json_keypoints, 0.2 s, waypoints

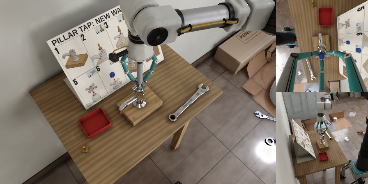R 524 -84 1014, 0 0 -100, 82 -57 0, 30, tips 0 -21 200, 19 11 200, -19 11 200. Base. Camera 177 175 1633, 43 -31 -85, -59 -81 0
{"arm": {"points": [524.0, -84.1, 1133.7, 503.0, -69.6, 1013.7, 544.6, -98.1, 1013.6], "thumb": [0.0, -21.5, 199.8], "index": [18.8, 10.6, 199.8], "middle": [-19.0, 10.7, 199.8]}, "base": [0.0, 0.0, 0.000]}

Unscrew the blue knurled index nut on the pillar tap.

{"arm": {"points": [524.4, -84.5, 1133.5, 507.9, -73.1, 1013.5, 540.6, -95.4, 1013.5], "thumb": [0.0, -15.5, 199.8], "index": [13.7, 7.6, 199.8], "middle": [-14.0, 7.7, 199.8]}, "base": [0.5, 0.0, 0.000]}
